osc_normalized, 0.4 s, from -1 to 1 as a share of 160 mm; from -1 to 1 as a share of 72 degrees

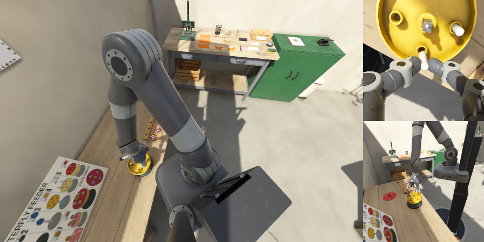R 311 217 146, 2 -1 -100, 98 -17 2, 5, tips 0 -14 175, 30 99 175, 0 14 177, -30 99 175. Base. Camera 0 119 943, 46 -28 -85, -52 -85 0

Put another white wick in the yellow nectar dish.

[-0.012, 0.004, -0.132, -0.011, -0.039, 0.000, 1.00, 0.000, -0.081, 0.038, 0.000, 0.000, 0.000, 0.000, 0.119, 0.069, 0.000, 0.000, 0.000, 0.000, 0.000, 0.000]
